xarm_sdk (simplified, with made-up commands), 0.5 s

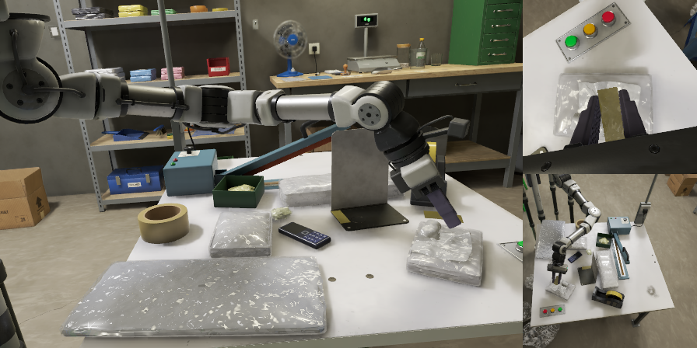R 755 -465 89, 31 -45 -84, -82 -57 0, 24. Camera 161 -727 375, 58 75 -32, 78 -62 -6
arm.set_servo_cartesian([755.5, -465.4, 88.7, 179.9, -33.0, -54.9])
arm.set_gripper_position(182)

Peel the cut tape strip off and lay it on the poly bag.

arm.set_servo_cartesian([751.7, -468.6, 85.4, 179.9, -33.4, -56.7])
arm.set_gripper_position(152)
